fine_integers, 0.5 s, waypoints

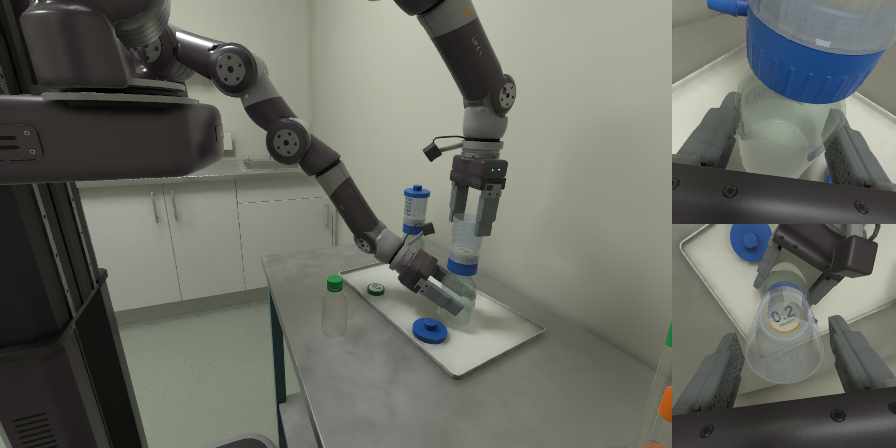R 581 -144 218, 0 0 -100, 15 99 -1, 73. L 583 -145 52, 59 -68 -44, -76 -65 0, 70. Base. Camera 144 -584 406, 33 88 -33, 94 -35 1
58129,-14418,21835,-2439,-31288,78,7333,58316,-14546,5216,21302,-9748,13329,6995,0,0,0

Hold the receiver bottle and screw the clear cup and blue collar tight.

58132,-14445,21823,2482,-31246,101,4933,58322,-14541,5209,21305,-9733,13310,5792,-3,-10,-1
